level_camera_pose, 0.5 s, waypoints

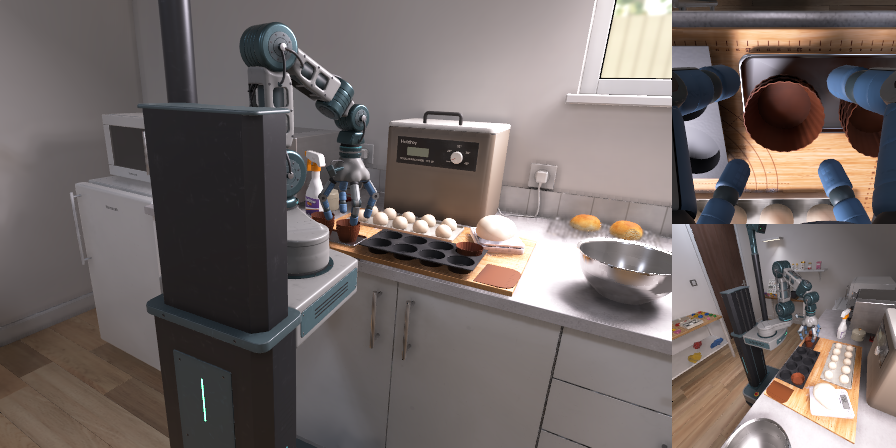R 43 334 1128, 0 100 0, -23 0 97, 90, tips 0 -55 158, 54 0 158, 0 54 158, -54 0 157. Base. Camera 1281, 1 31 95, 100 -2 0
R511584532500600500477500597090t500500500i500500500m500500500r500500500 B500500500

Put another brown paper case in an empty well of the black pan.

hold
